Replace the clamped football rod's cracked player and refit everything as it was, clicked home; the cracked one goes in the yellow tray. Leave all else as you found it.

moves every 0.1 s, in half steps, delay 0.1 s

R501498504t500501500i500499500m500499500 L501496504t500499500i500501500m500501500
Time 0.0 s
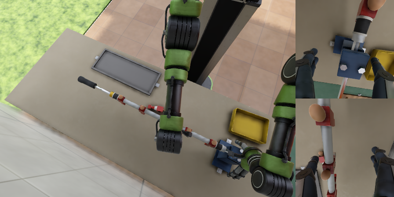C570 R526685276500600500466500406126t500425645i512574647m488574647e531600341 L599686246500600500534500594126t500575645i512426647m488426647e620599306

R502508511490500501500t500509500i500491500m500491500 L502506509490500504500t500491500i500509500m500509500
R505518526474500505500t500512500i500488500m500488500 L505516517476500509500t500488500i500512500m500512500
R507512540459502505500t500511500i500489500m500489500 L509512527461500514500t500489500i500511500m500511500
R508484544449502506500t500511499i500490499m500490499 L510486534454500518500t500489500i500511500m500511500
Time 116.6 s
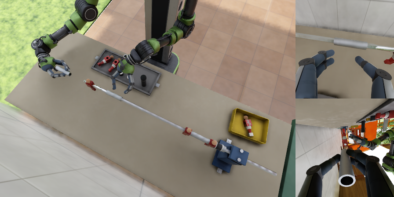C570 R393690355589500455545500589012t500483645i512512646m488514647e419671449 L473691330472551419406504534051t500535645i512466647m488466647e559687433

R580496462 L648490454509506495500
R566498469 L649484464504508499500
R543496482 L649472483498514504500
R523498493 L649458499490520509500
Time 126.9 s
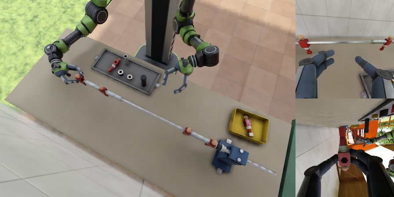C570 R409690348589500454546500589021t500479645i512518646m488517647e428675450 L531677329442534426421500562051t500535645i512466647m488466647e556686438

hold
R510500496498496504500
R519500491497492506500
R526500487
R530498486
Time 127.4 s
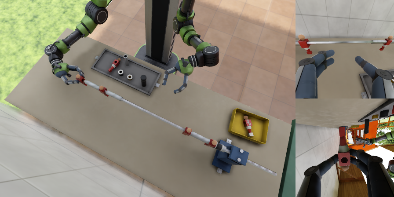C570 R411690347590501457543502590021t500479645i512518646m488517647e427675448 L531677329442534426421500562051t500535645i512466647m488466647e556686438

R542498481
R555498474
R559500473
R555500474
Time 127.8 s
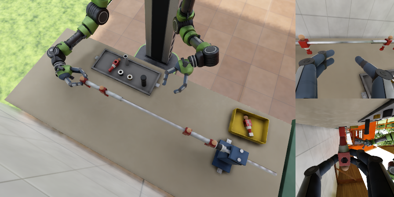C570 R418690343591501458542502591021t500479645i512518646m488517647e431676448 L531677329442534426421500562051t500535645i512466647m488466647e556686438

R537500485
R520500492
Rt500515495i500488496m500483493
hold
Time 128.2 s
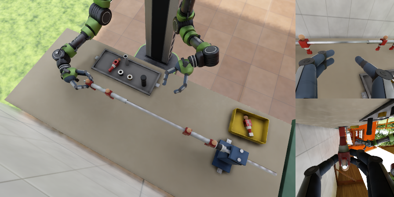C570 R424690341590501457543502590021t500479645i512518646m488517647e433676448 L531677329442534426421500562051t500535645i512466647m488466647e556686438

hold
R503500500t500508498i500494498m500491497
Rt500501500i500500501m500500501
Rt500499500i500502500m500502500
Rt500498500i500503500m500503500
